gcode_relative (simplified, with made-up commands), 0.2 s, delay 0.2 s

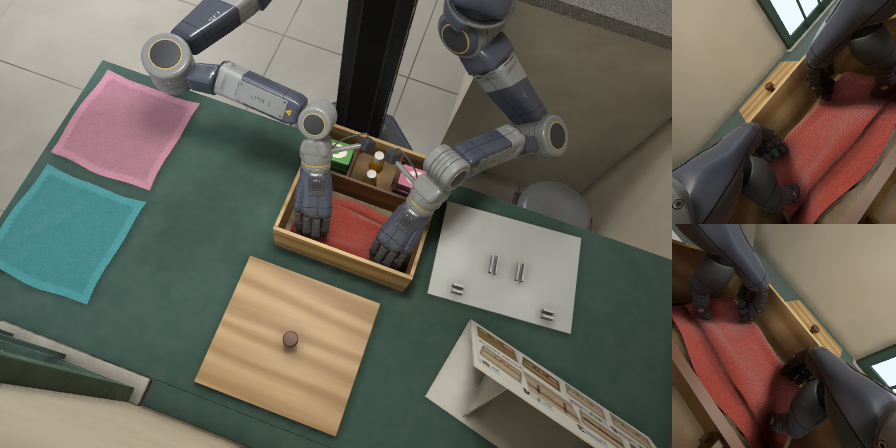R 471 45 42, 5 0 -100, 94 34 5, 55, tips 15 13 124, 21 83 125, 4 83 125, -12 83 122, -28 85 110. L 479 201 41, 5 0 -100, -94 34 -5, 46, tips 15 -17 124, 21 -78 125, 4 -78 125, -12 -79 122, -28 -81 109. Base. Camera 891 154 1130, -36 -6 -93, -33 94 7

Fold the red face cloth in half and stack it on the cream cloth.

T1 G91 G1 X0.0 Y0.1 Z-3.1 A0.0 B0.0 C0.0 S58.9
T2 G91 G1 X0.0 Y0.0 Z-2.0 A0.0 B0.0 C0.0 S50.7
